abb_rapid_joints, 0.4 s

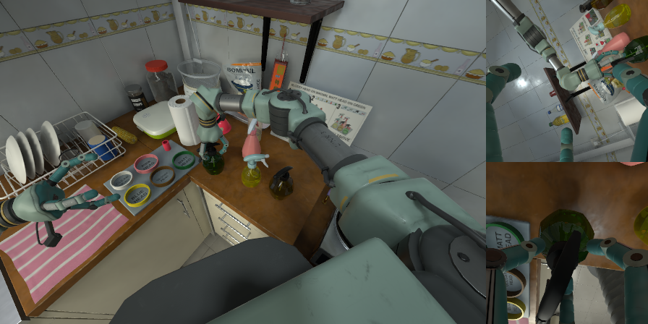R joints 83 14 -98 54 -118 91 5, 642 -116 127, 5 1 -100, -99 -16 -5, 58, tips 0 -38 146, 31 18 146, -32 18 146. L joints 38 60 -46 94 -42 70 68, 471 198 298, 9 -100 0, 0 0 -100, 120, tips 0 68 147, 59 -34 146, -59 -34 146. Torso joints 501. Base. Head -22 49. Camera 100 -28 673, 61 -25 -75, -38 -92 0
T_ROB_R: MoveAbsJ [83.5,13.9,-97.9,54.4,-118.3,90.6,5.4], vmax, fine, tool0;
T_ROB_R: g_MoveTo 57.6;
T_ROB_R: Set_thumb [0.0,-38.3,146.5];
T_ROB_R: Set_index [30.6,18.2,146.1];
T_ROB_R: Set_middle [-31.8,17.9,146.1];
T_ROB_L: MoveAbsJ [38.2,60.2,-45.8,94.2,-41.8,70.5,68.4], vmax, fine, tool0;
T_ROB_L: g_MoveTo 120.2;
T_ROB_L: Set_thumb [0.0,68.0,146.6];
T_ROB_L: Set_index [59.3,-33.9,146.4];
T_ROB_L: Set_middle [-58.7,-34.2,146.5];
Set_torso [501.0];
Set_base [0.0,0.0,0.0];
Set_head [-22.4,48.7];

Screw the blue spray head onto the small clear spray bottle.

T_ROB_R: MoveAbsJ [86.6,15.4,-98.0,58.2,-117.8,93.2,6.1], vmax, fine, tool0;
T_ROB_R: g_MoveTo 71.3;
T_ROB_R: Set_thumb [0.0,-45.4,146.7];
T_ROB_R: Set_index [39.2,22.4,147.1];
T_ROB_R: Set_middle [-38.7,22.8,146.9];
T_ROB_L: MoveAbsJ [38.2,60.2,-45.8,94.3,-41.8,70.4,68.5], vmax, fine, tool0;
T_ROB_L: g_MoveTo 120.5;
T_ROB_L: Set_thumb [0.0,68.0,146.7];
T_ROB_L: Set_index [59.1,-33.9,146.4];
T_ROB_L: Set_middle [-58.4,-34.2,147.2];
Set_base [0.1,0.0,0.0];
